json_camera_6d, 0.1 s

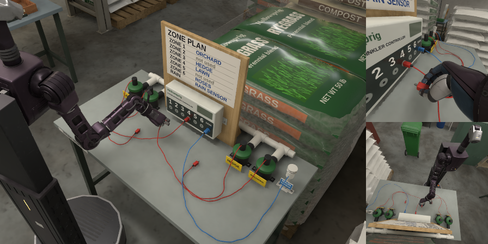R -87 -6 1588, 32 29 90, 76 50 -43, 11, tips 13 27 104, 19 51 105, 5 51 105, -8 35 48, -18 35 43. Base. Camera 1232, 0 -72 -70
{"arm": {"position": [-0.087, -0.006, 1.588], "rotation": [0.572, -0.818, 0.064, 0.756, 0.495, -0.429], "gripper": 0.011, "thumb": [0.013, 0.027, 0.104], "index": [0.019, 0.051, 0.105], "middle": [0.005, 0.051, 0.105], "ring": [-0.008, 0.035, 0.048], "little": [-0.018, 0.035, 0.043]}, "base": [0.000, 0.000, 0.000]}

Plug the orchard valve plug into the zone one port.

{"arm": {"position": [-0.105, -0.039, 1.618], "rotation": [0.587, -0.808, 0.048, 0.740, 0.512, -0.436], "gripper": 0.000, "thumb": [0.015, 0.042, 0.099], "index": [0.018, 0.043, 0.102], "middle": [0.005, 0.044, 0.101], "ring": [-0.009, 0.036, 0.047], "little": [-0.018, 0.034, 0.043]}, "base": [0.000, 0.000, 0.001]}
